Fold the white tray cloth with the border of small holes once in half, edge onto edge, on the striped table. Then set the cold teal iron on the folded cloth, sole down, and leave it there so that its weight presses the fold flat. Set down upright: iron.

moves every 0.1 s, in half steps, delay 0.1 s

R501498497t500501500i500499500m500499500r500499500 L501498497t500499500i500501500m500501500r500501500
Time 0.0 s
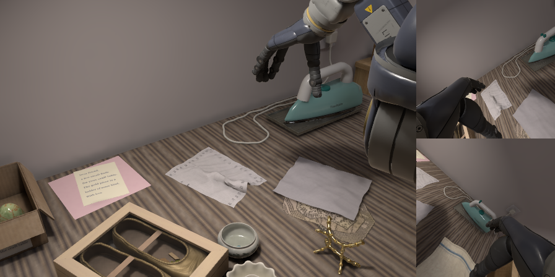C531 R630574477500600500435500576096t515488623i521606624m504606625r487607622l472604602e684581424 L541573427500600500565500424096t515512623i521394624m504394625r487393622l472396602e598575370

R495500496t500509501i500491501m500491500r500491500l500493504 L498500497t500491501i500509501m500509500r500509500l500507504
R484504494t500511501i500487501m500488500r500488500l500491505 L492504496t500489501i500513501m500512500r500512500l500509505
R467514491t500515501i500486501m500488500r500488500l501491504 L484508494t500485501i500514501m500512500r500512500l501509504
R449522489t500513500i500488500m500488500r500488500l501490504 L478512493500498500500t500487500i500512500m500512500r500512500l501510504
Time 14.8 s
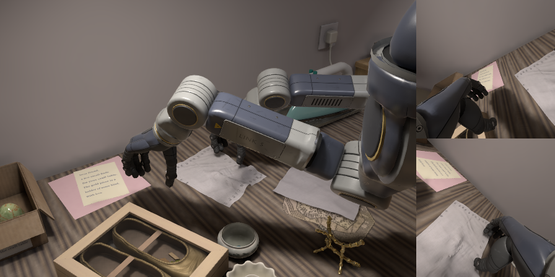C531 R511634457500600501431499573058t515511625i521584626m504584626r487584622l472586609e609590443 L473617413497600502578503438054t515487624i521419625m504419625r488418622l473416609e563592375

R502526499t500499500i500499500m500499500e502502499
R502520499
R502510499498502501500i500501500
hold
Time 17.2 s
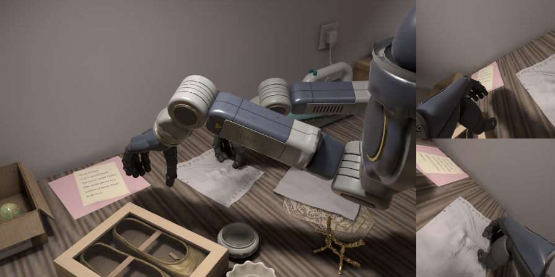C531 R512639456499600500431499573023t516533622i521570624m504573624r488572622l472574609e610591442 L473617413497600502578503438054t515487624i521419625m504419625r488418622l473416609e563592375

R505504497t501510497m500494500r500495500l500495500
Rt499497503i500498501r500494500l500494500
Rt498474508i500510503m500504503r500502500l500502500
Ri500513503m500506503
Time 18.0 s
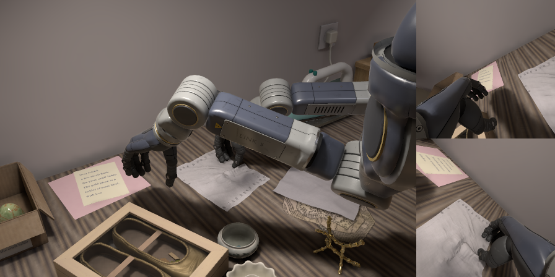C531 R512638456499600501431498573025t515529624i521570626m504569626r488569622l472571609e610591442 L473617413497600502578503438054t515487624i521419625m504419625r488418622l473416609e563592375

Rt501513497i500492498m500496499
R505508497t502520493i500488497m500494498
Rt502521492i499488497m500494498r500499500
Rt501512495i499493498r500498500l501498500
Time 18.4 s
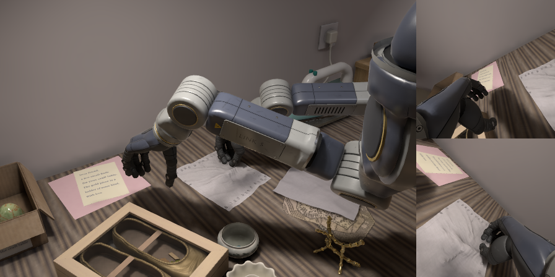C531 R513639456499600501431499573003t517544620i521560623m504564624r488564622l472566609e611592441 L473617413497600502578503438054t515487624i521419625m504419625r488418622l473416609e563592375

Rt500501500i500498499m500498500
Rt500501501i500497500m500498501r500497500l500497500
Rt500500501m500499501
R504504495t501508497i500493498m500497499r500498500l500498500
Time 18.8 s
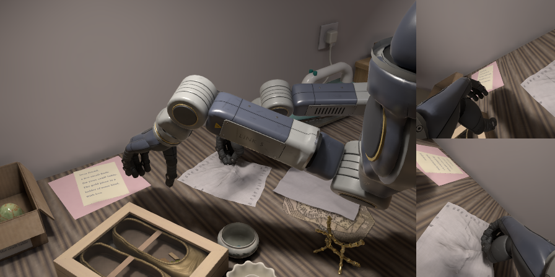C531 R513639456499600501431498573000t516548619i521558623m504561623r488561622l472563609e611592441 L473617413497600502578503438054t515487624i521419625m504419625r488418622l473416609e563592375

Rt501508497i500493498m500497499r500498500l500497500
R505504494t501510496i500491497m500496499r500498500
Rt502510496i499490497r500498500
R505504494t502510495i499489496m500497499r500498500l500498500
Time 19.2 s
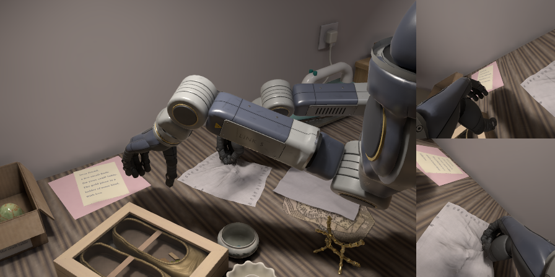C531 R513639455499600501432498573000t516551618i521559624m504557623r488559622l472560609e611592441 L473617413497600502578503438054t515487624i521419625m504419625r488418622l473416609e563592375

R505502494i499488496r500498500
Rt502510495m500497500r500498500
hold
R504502495i500487496l500499500
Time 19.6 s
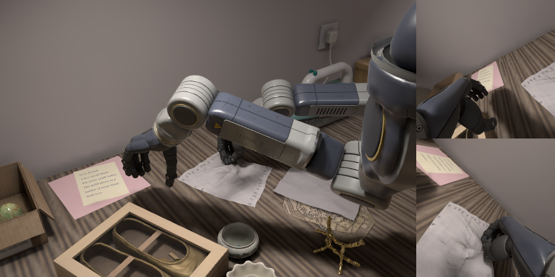C531 R513639455499600501431499573000t516552618i521559624m504556623r488556622l472558609e612592441 L473617413497600502578503438054t515487624i521419625m504419625r488418622l473416609e563592375

Rt502511495m500497499r500499500l500498500
Ri499487495r500498500
Ri499487495
Rt502512494m501497499
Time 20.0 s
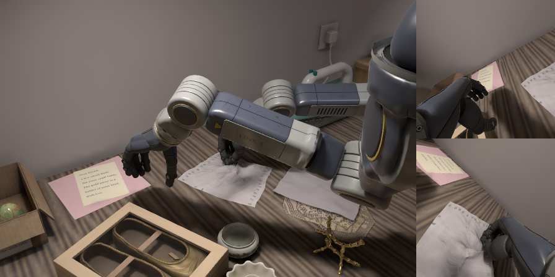C531 R514639455499600501431499573000t515552619i521558625m504555623r488555622l472557609e612592441 L473617413497600502578503438054t515487624i521419625m504419625r488418622l473416609e563592375

R502502499i499486495l500499500
hold
R501500497t502509496i499488496m500498500r500501500l500501500
R503494498t501496501i500497498m500504501r500506500l500506500
R503486498t500480505i500506500m499511502r500508499l500508500
R502474499500498500500t499475505i500509500m500511501r500509499l500511500
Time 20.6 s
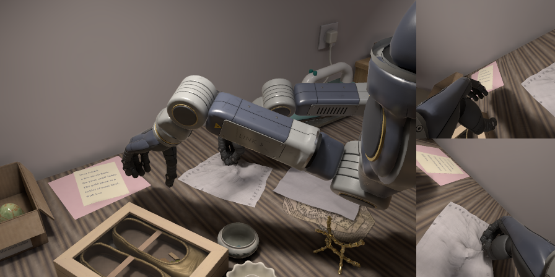C531 R514638454499600501431499573000t516550620i521558625m504556624r488557622l472559609e612592441 L473617413497600502578503438054t515487624i521419625m504419625r488418622l473416609e563592375

R506472498500494500500t499481504i500507501r500507500
R509478499501490502500t500483501i500511500m500511500r500511501l500512500
R512482499503486501500t500486500i500512500m500513500r500514501l500513500
R515484497500482500500r500512500l501511500
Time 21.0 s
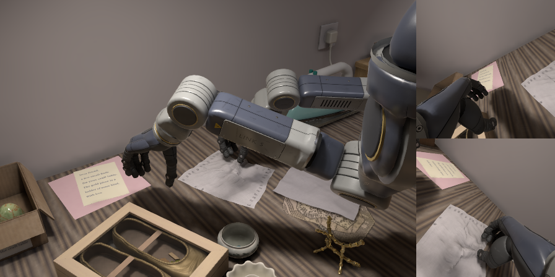C531 R515633455499600501427498569030t515524624i521569625m504570625r488569622l472572610e613592443 L473617413497600502578503438054t515487624i521419625m504419625r488418622l473416609e563592375

R515486497500482500500e522494514
R512488496500484500500
R509490499500488500500
R506494498500492500500
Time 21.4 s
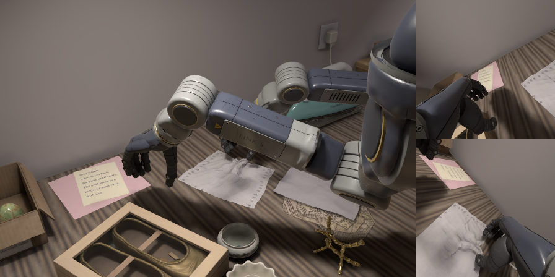C531 R518630454499600501419498559046t515516624i521577625m504578625r488578622l473580610e618591445 L473617413497600502578503438054t515487624i521419625m504419625r488418622l473416609e563593375

R503496498500496500500
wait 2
R502500499
hold
R502502499t500501500m500499500r500499500l500499500
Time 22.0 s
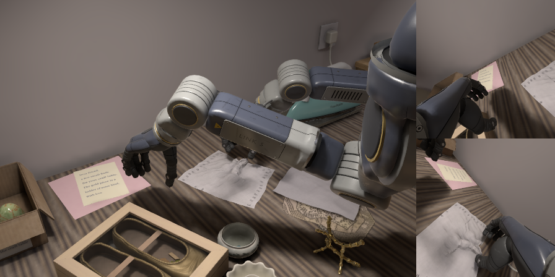C531 R518630454499600501418498557047t515516624i521577625m504578625r488578622l473581610e619591445 L473617413497600502578503438054t515487624i521419625m504419625r488418622l473416609e563593375

R497508499501498502500
R496518501501496502500
R494528502500496500500
R496530501500496500500
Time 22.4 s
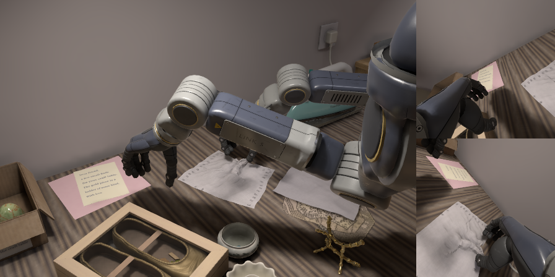C531 R518633455498600501417498555045t515517624i521577625m504577625r488578622l473580610e619591445 L473617413497600502578503438054t515487624i521419625m504419625r488418622l473416609e563593375

R497528499
R500522500
R502516499
R502510499
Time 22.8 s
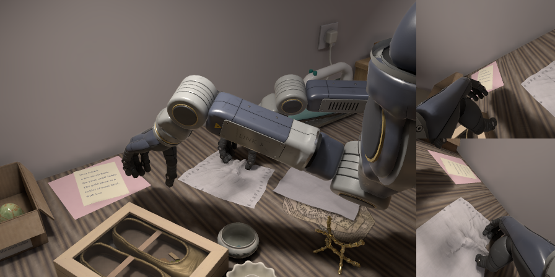C531 R517638455498600501416498554046t515517624i521577625m504577625r488578622l473580610e619593443 L473617413497600502578503438054t515487624i521419625m504419625r488418622l473416609e563593375

Ri500499500
Rt500502500r500495500l500495500
Rt501511499i500495500m500497500
Rt501504500i500499500m500499500
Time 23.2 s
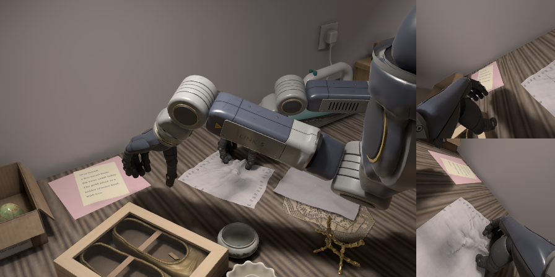C531 R517638455498600501416498554045t514517624i521576625m504577625r488575622l473577610e619593443 L473617413497600502578503438054t515487624i521419625m504419625r488418622l473416609e563593375

Rt501515498i500494499m500497499r500498500l500498500
Rt501503500i500498500m500499500r500498500l500498500
Rt501512499i500494500m500497500r500497500l500497500
R502508499t500498501i500502501m500501501r500499500l500499500
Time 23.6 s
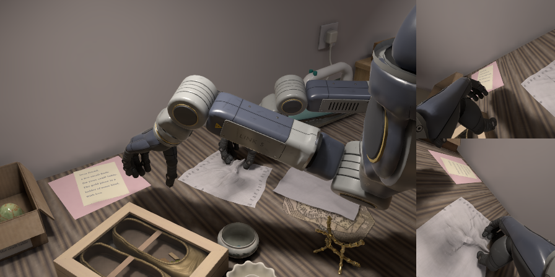C531 R517638455498600501416498554035t515523623i521571625m504574625r488572622l473574610e619593443 L473617413497600502578503438054t515487624i521419625m504419625r488418622l473416609e563593375

Rt501506500i500498500m500499500r500498500l500498500
Rt501512498i500495499m500497500r500497500l500497500
Rt501508499i500495499
Rt502513497i500494499m500496499r500497500l500497500
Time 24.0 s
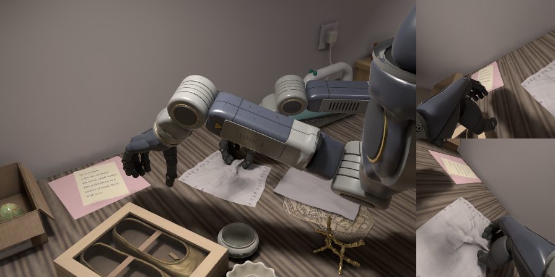C531 R517639455498600501416498554026t515529623i521567625m504572625r488569622l473571610e619593443 L473617413497600502578503438054t515487624i521419625m504419625r488418622l473416609e563593375

Rt501507499m500497500r500497500l500497500
R503506498m500497500
Rt500503500i500497500m500497500r500497500l500497500
R507506495t500500501i500498500
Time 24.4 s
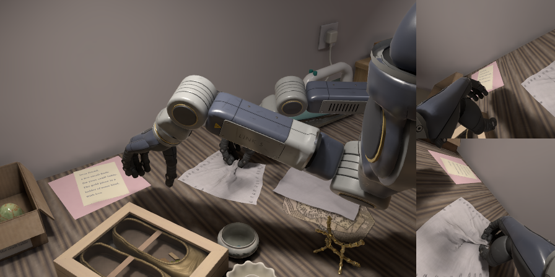C531 R517639455497600502416497554015t516537622i521564624m504569624r488565622l472567610e619593443 L473617413497600502578503438054t515487624i521419625m504419625r488418622l473416609e563593375

Rt500497501i500499500r500498500l500497500
Rm500499501r500498500
R503506498t499495502i500500501r500498500l500498500
Rt499494502i500501501r500499500l500500499
R505506497t499493502m500498501r500503500l500503500
Rt499500500i500499500m500499500r500499500l500499500
Rt500506498i500496499m500498499
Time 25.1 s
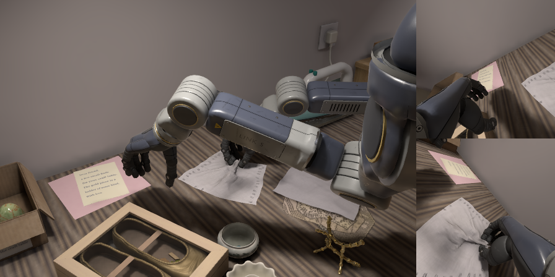C531 R517639455497600502416497554014t516535623i521563625m504566625r488563622l472565609e620594443 L473617413497600502578503438054t515487624i521419625m504419625r488418622l473416609e563593375

Rt501512497i499493498m500497499
R505506497t502519493i499490496m500495498
Rt502516494i499491497m500495499r500499500l500499500
Rt502515493i500491497m500495499r500498500
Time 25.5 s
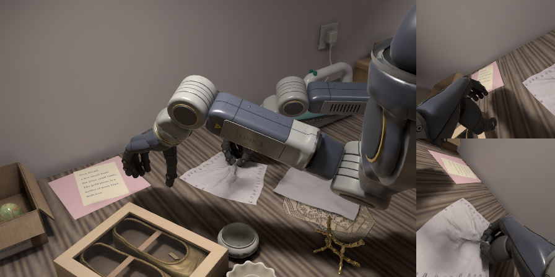C531 R518639455497600502416497554003t516544621i521559624m504563624r488561622l472563609e620594442 L473617413497600502578503438054t515487624i521419625m504419625r488418622l473416609e563593375

R505504497i500490497m500496499l500498500
Rt502515493i500489497m500495499r500498500
R504504495
Rt502516493i499488496r500499500l500499500
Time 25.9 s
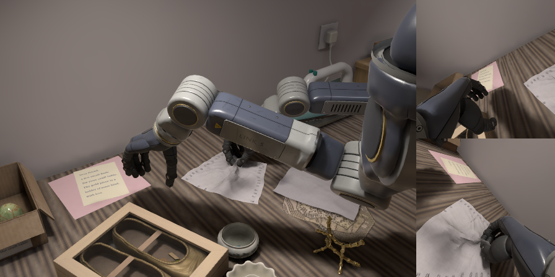C531 R518639455497600502416497554001t516544621i521560624m504561624r488559622l472561609e621594442 L473617413497600502578503438054t515487624i521419625m504419625r488418622l473416609e563593375

R504504495t502517492i499487496m500495498r500498500l500498500
R504502495
hold
R503502498i499486495
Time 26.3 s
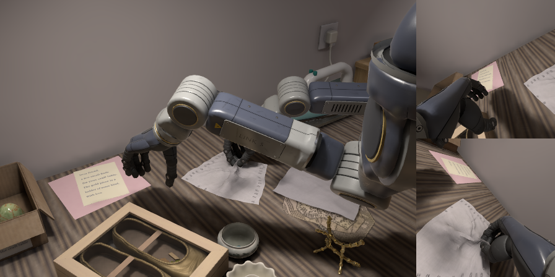C531 R518639454497600501416497554000t516544621i521560625m504560624r488557622l472559609e621594442 L473617413497600502578503438054t515487624i521419625m504419625r488418622l473416609e563593375

Rm500495498l500499500
Rt502518491
hold
Rr500499500
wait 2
R503502498499500503500t502515493i500488496m501496499 L506502501500498500500t500497500i500501500m500501500r500502500l500502500
R504500499497498507500t502513494e513500501 L512504504t500491500i500504500m500502500
R504498499494498512500t501512495i500489497m500497499 L523510508500496500500t500497500i500502500m500501500
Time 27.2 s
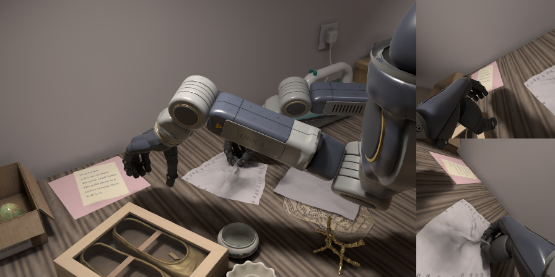C531 R518639454496600501416496554000t516544621i520560625m504560624r488556622l472558609e621595442 L474618414497600502579503438052t515486624i521419625m504419625r488419622l473418609e564593375

R504496499490498517500t501511496i500490497m500497499 L534514513t500501500m500501500
R504494499488496521500 L545518520500494500500
R506494501485494525500t501511496r500499500l500499500 L554522521500492500500
R506494501483494529500 L556524525500494500500e542504476
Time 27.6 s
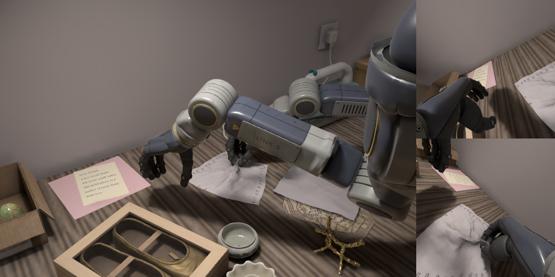C531 R518638454482598492415489552001t516544622i521559625m504560624r488556621l472558609e627597440 L482621417497600502581503442049t515485624i521421625m504420625r488420622l473418609e570594371

R506492501483496529500t501510496 L555524523500494500500e538502478
R506494501485496527500 L555524523500492500500e534502479
R503494501484494526500 L552522522500492500500
R503494501485496525500 L546520521502494499500
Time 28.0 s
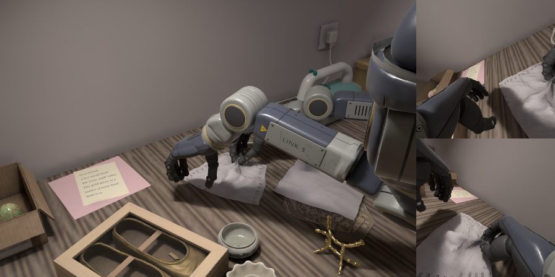C531 R519636454462590479417477551001t517544622i521559625m504560624r488555621l472557609e636600436 L494627423497600502584503446049t515485624i521421625m504420625r488420622l473418609e578596366

R503496501489498520500 L537516515502496499500
R502498499492498513500 L526512509499496498500
R502498499496498508500e506492508 L515506504
R502498499498498504500 L507502503
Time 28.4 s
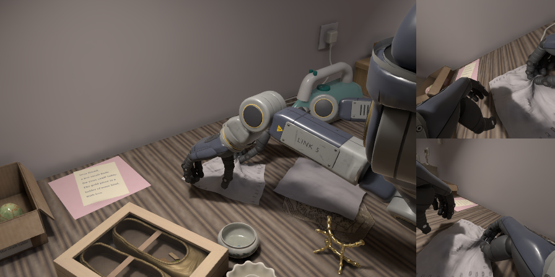C531 R519636454451583472419470551001t517544622i521559625m504560624r488555621l472557609e640600435 L501630426498600501586503449049t515485624i521421625m504420625r488420622l473418609e583596362

hold
L501498497
hold
Rt500509496
hold
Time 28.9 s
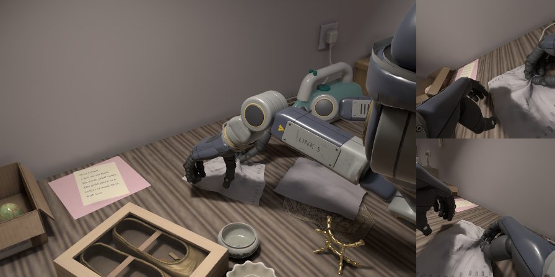C531 R519636455451582471419470551001t517544622i521559625m504560624r488555621l472557609e641599436 L502630427498600501586503449049t515485624i521421625m504420625r488420622l473418609e583596362

R498498497
hold
hold
hold
L502500499
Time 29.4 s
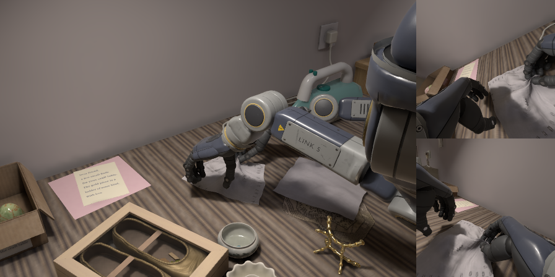C531 R519636454451582471419470551001t517544622i521559625m504560624r488555621l472557609e640599437 L502630427498600501586503449049t515485624i521421625m504420625r488420622l473418609e583596362

L502504503
L506508508
L510516515500498500500
L514524520
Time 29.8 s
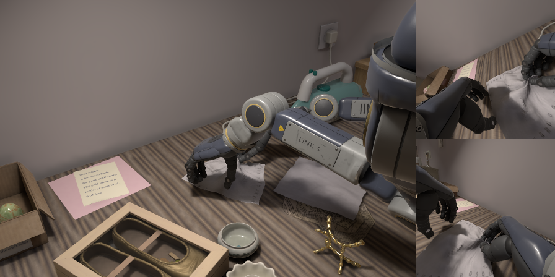C531 R519636454451582471419470551001t517544622i521559625m504560624r488555621l472557609e641599436 L503632428498600501586502450049t515485624i521421625m504420625r488420622l473418609e583596362

L510526515501498502500
L503526505
L502522499
L499516496
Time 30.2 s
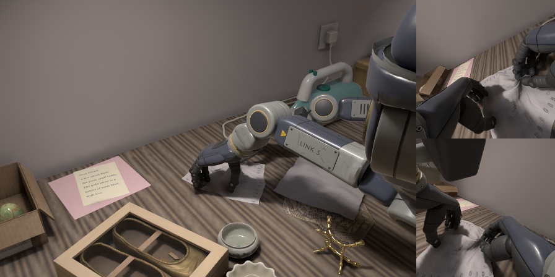C531 R519636454451582471419470551001t517544622i521559625m504560624r488555621l472557609e641599436 L505638431497600501587503451049t515485624i521421625m504420625r488420622l473418609e583597361

hold
Lr500503500l500503500
L501510497t500495500i500503500m500502500r500506500l500506500
Lt501487498i500507499m500504499r500506500
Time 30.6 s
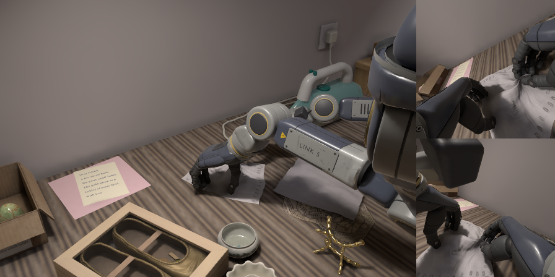C531 R519635454451582471419470551001t517544622i521559625m504560624r488555621l472557609e640599436 L505638431497600502587503451049t515485624i521421625m504420625r488421622l473420609e582597361

L501508497500500500500t502479497i500511499m500506499
Lt502483497i500508499r500503500l500502500
L498506497t501488498i500506499m500505499r500504500l500504500
L501506494t500501501i500502500m500503500r500506500l500506500
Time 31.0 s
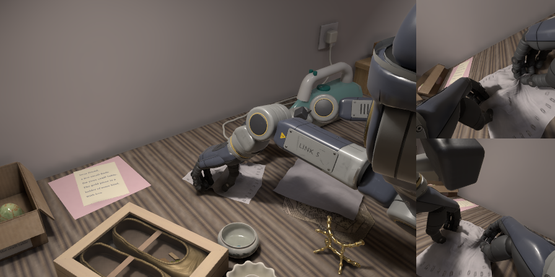C531 R519636454451582471419470551001t517544622i521559625m504560624r488555621l472557609e640599437 L505639431498600502587503451024t516468622i521431624m504426624r488427622l472425609e582597361

Lt499505502i500500501r500505500l500505500
Lt499507502m500501501r500504500l500504500
Lm500501501r500503500l500503500
L502506496r500501500l500501500
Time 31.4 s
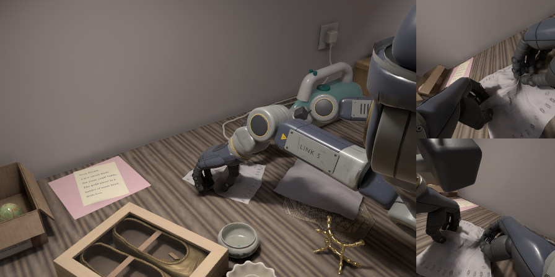C531 R519635454451582471419470551001t517544622i521559625m504560624r488555621l472557609e640599437 L505639431497600502587504451024t516469622i521431625m504429625r488433622l472432609e582598360

Lt500507501i500499500m500499500r500497500l500497500
L504506495t500509502i500497500m500498500r500494500l500494500
Lt500510502i500496500r500493500l500493500
Lt499510502
Lt499512502
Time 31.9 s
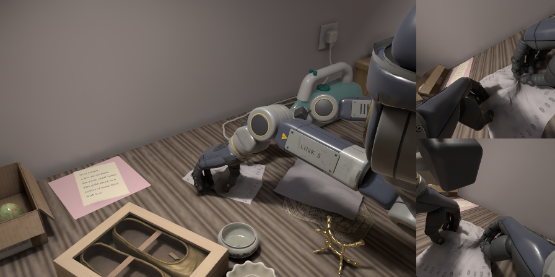C531 R519635454451582471419470551001t517544622i521559625m504560624r488555621l472557609e640599437 L505639431497600502587504451029t515471623i521428625m504427625r488428622l472426609e583597360

Lt499508501i500502500m500502500r500502500l500501500
Lt500505501i500499500m499500500r500504500l500503500
Lt500498500i500502500m500501500r500505500l500505500
Lt501493499i500503499m500501499
Lt501489498i500506499m500503499
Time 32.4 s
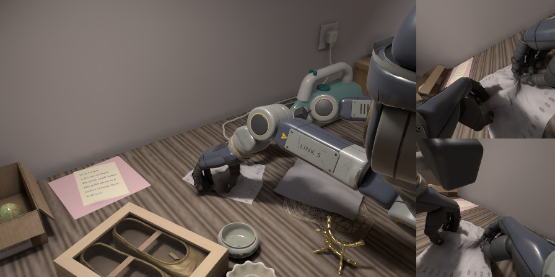C531 R519635454451582471419470551001t517544622i521559625m504560624r488555621l472557609e640599436 L505639431497600502587503451030t515473623i521427625m504428625r488430622l472427609e583597360

L499506496t501491498r500501500
L499506496t501487497i500507499m500504500r500501500l500501500
Lt501489497i500507499m500504500r500502500l500502500
Lt500494499r500503500l500503500
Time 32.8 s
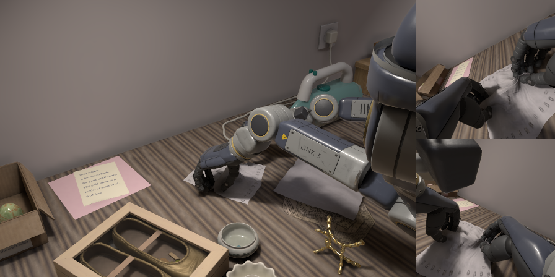C531 R519636454451582471419470551001t517544622i521559625m504560624r488555621l472557609e640599437 L505639431497600502587503451015t516462621i521433624m504431624r488432622l472430609e583598360

L504504495t500502501i500502500r500504500l500504500
Lt499506503i500500501m500501501l500504500e503496505
Lt499507503i500498501r500503500
Lt499506502
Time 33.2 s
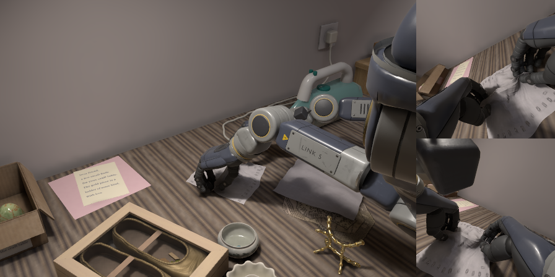C531 R519636454451582471419470551001t517544622i521559625m504560624r488555621l472557609e640599437 L506639431497600502587504451009t516460621i521437624m504434624r488436622l472434609e583597360

Lr500502500l501502500
Lt500504502
L504506495t500506502i500499501m500501501r500499500l500499500
Li500497501m500499501r499500500l500500499
L504506495t500496499i500503500m500502500r500501500l500501500
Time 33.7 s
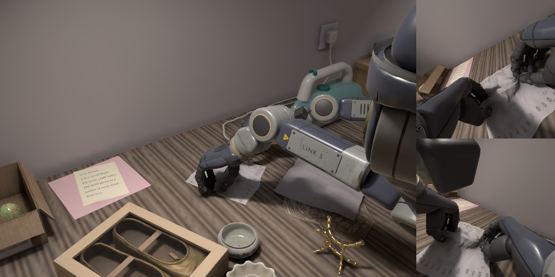C531 R519635454451582471419470551001t517544622i521559625m504560624r488555621l472557609e640599437 L506639431497600502587504451012t516462623i521436625m504434625r488438622l472436609e584597360

Lt501487496i500508498m500504499
Lt502484494i500509497m500505498
Lt501490496i499506498m500504499r500501500l500501500
Lt501491496i499507498m500504499r500502500l500501500
